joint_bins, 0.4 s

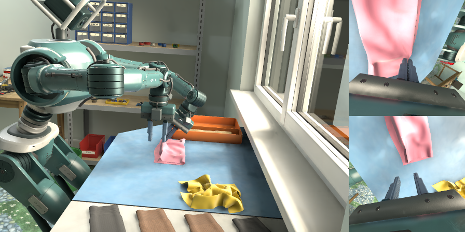R joints 100 38 -100 113 95 -83 -13, 406 -123 841, 0 0 -100, 100 -5 0, 36. L joints 82 18 -96 73 112 -99 -38, 419 76 771, -54 1 -84, -84 4 54, 2. Torso joints 267. Base. Camera 520 -1227 1242, -5 96 -28, 100 7 6

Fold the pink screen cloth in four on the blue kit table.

128 128 128 128 128 128 128 84 128 134 127 144 115 143 136 3 128 128 128 128
